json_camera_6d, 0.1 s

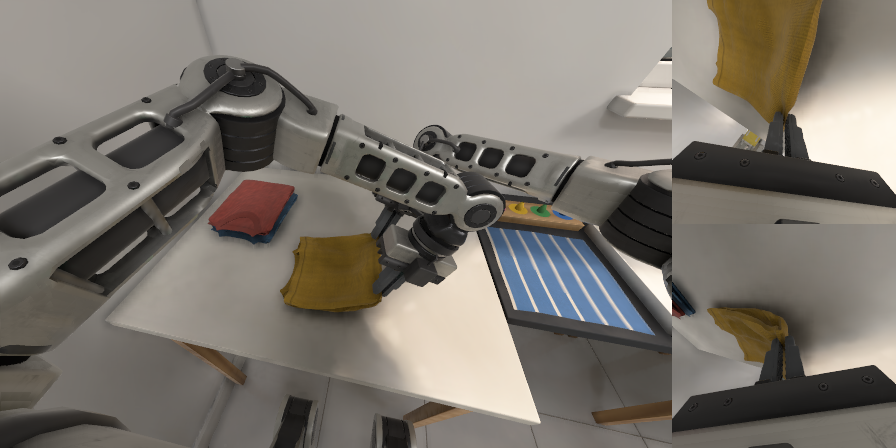R 96 22 504, -42 81 41, 90 36 23, 6. L 84 116 410, -42 70 58, 91 35 23, 5. Base. Camera 440, 0 -71 -70
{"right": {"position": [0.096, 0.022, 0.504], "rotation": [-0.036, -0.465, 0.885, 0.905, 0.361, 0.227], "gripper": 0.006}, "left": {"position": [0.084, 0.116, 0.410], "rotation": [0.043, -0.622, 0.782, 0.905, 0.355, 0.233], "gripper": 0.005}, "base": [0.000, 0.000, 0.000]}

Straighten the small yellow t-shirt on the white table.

{"right": {"position": [0.089, 0.010, 0.492], "rotation": [-0.029, -0.466, 0.885, 0.915, 0.343, 0.211], "gripper": 0.007}, "left": {"position": [0.077, 0.104, 0.398], "rotation": [0.046, -0.622, 0.782, 0.916, 0.338, 0.215], "gripper": 0.000}, "base": [0.000, 0.000, 0.000]}
